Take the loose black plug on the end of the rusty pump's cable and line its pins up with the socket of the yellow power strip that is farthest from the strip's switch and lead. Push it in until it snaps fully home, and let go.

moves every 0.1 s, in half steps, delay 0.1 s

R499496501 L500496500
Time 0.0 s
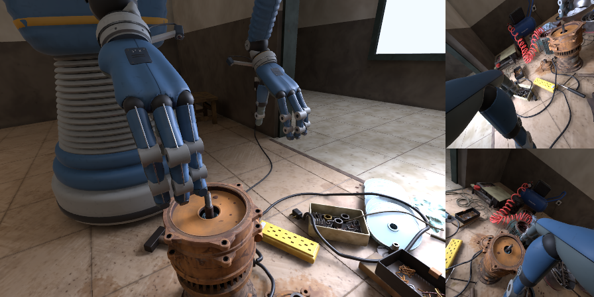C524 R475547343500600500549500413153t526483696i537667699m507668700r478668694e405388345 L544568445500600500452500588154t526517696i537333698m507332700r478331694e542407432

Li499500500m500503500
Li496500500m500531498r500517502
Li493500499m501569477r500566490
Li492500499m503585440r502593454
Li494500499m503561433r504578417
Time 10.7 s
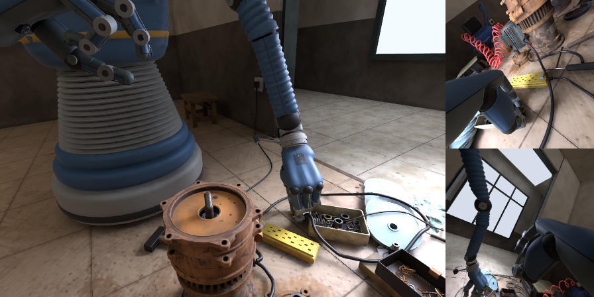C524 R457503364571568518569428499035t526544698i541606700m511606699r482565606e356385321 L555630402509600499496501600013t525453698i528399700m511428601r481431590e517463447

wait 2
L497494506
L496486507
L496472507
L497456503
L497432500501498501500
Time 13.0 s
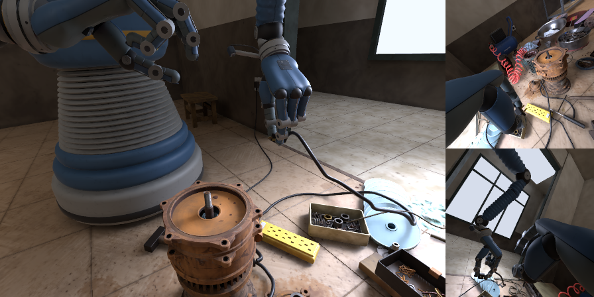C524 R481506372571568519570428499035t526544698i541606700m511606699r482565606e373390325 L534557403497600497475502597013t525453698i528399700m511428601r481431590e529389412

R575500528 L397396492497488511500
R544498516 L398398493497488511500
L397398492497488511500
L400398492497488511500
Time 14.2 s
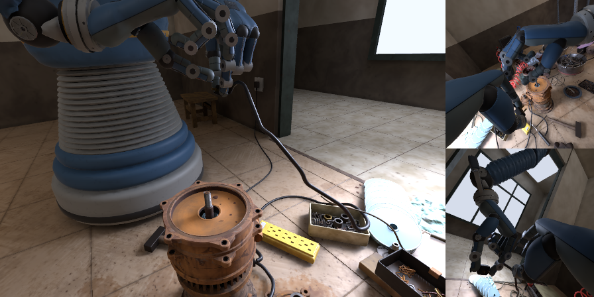C524 R496506377571569518570428499035t526544698i541606700m511606699r482565606e383393330 L498522400485599493459501591013t524453698i528399700m511428601r481431590e517358406

hold
hold
hold
hold
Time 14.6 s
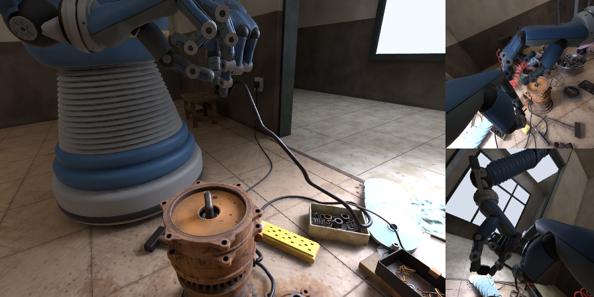C524 R496506377571569518570428499035t526544698i541606700m511606699r482565606e383393330 L498522400485599493459500591013t524453698i528399700m511428601r481431590e517358407

hold
hold
hold
hold
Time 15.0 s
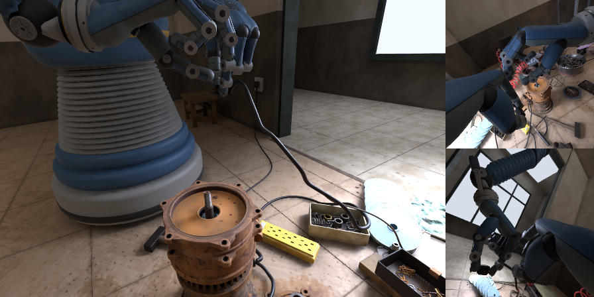C524 R496506377571569518570428499035t526544698i541606700m511606699r482565606e383393330 L498522400485599493459500591013t524453698i528399700m511428601r481431590e517358407

hold
hold
R510508504503502500500
R523520506506504503500
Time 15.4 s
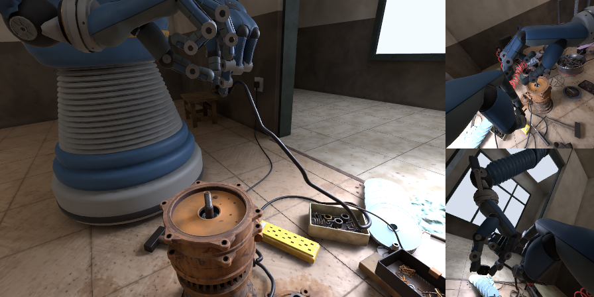C524 R496506377571569518570428498035t526544698i541606700m511606699r482565606e383393330 L498522400485599493459500591013t524453698i528399700m511428601r481431590e517358407

R544540510510506504500
R561554513513508504500
R565560515511508506500
R562556515508508503500
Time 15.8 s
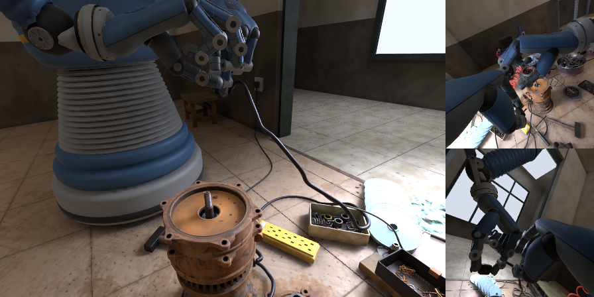C524 R502512378570569520571430494035t526544698i541606700m511606699r482565606e386399333 L498522400485599493459500591013t524453698i528399700m511428601r481431590e517358407

R547542510
R531528509
R516514504
hold
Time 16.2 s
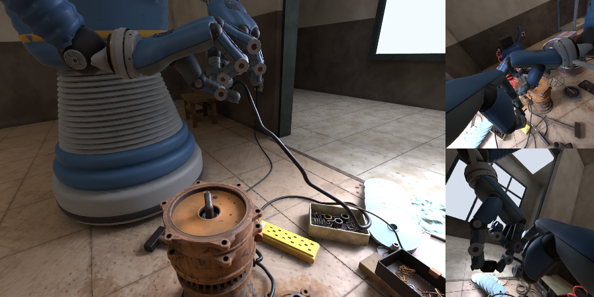C524 R510520380569569521572431489035t526544698i541606700m511606699r482565606e392408338 L498522400485599493459500591013t524453698i528399700m511428601r481431590e517358407

hold
hold
hold
hold
